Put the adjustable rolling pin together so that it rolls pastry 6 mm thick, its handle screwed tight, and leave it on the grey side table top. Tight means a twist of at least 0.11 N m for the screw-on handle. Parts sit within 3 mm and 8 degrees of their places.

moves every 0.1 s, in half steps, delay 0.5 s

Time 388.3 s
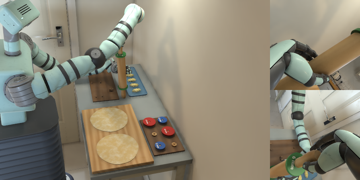C534 R486661584507600506423502564025t513521605i517558605m503557605e464647516 L490704589490474404401507509038t514487605i518436605m503436606e400725618

Ri499487496m500492497
R497496497500508500500t501517495i499489497m500493498
R498496499502530501500t501515496i500491497
R498496499505554503500
R499496496505574505500t501517495i499490497
R499498496508586506500t502520494i499489497m501493497
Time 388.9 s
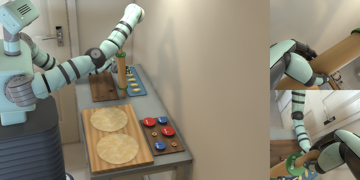C534 R486661584507600506423502564020t513523604i518555605m504556605e464647516 L490704589490474404401507509038t515487605i518436605m503436606e400725618

R497498497508592506500t502522492i499488496m501492496e524518440
R496496499508596506500m500492497
R498496500508598506500
R499496502510598506500t503521493e500468482
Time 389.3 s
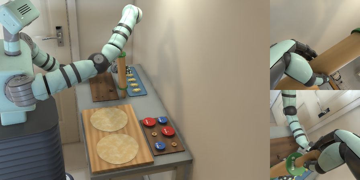C534 R486661585508600506439500579020t513523605i518555605m503555605e469652510 L490704589490474404401507509038t515487605i518436605m503436606e400725618

R498496500510598506500
R498496500508598506500
R498496500506598507500
R500496500507598504500
